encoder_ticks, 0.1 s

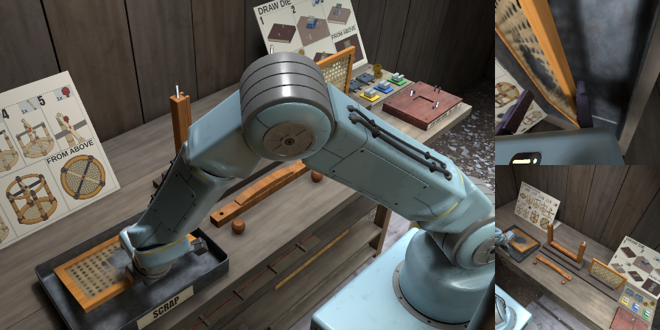R joints -63 46 -17 110 -40 16 -5, 449 375 49, 42 -2 -91, -91 3 -42, 72. Torso joints 525. Base. Camera -98 618 779, 58 -52 -63, -67 -74 0
1330,2570,1854,3295,1591,2227,1994,72,525,0,0,2048

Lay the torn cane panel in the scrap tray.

1306,2598,1831,3303,1598,2190,2027,72,525,0,0,2048
